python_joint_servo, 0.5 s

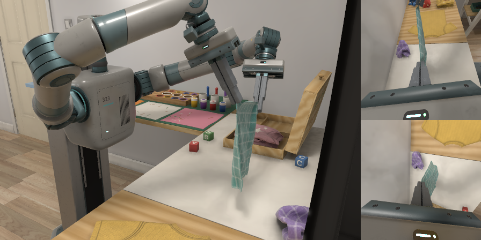R joints 127 33 -95 84 -74 84 -38, 695 -162 331, 42 18 -89, -91 4 -42, 1. L joints 109 32 -85 81 -58 70 -29, 691 40 250, 13 -64 -76, -98 -17 -3, 2. Torso joints 465. Base. Camera 980 -897 549, -49 80 -33, 85 52 -1
right.servo_j([2.220, 0.582, -1.667, 1.465, -1.288, 1.464, -0.660])
right.gripper.move(0.001)
left.servo_j([1.901, 0.556, -1.491, 1.421, -1.020, 1.218, -0.509])
left.gripper.move(0.002)
torso.move(0.465)
base.move(0.000, 0.000, 0.000)

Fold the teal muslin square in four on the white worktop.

right.servo_j([2.124, 0.605, -1.662, 1.395, -1.181, 1.452, -0.748])
right.gripper.move(0.000)
left.servo_j([2.033, 0.442, -1.585, 1.365, -1.173, 1.375, -0.564])
left.gripper.move(0.000)
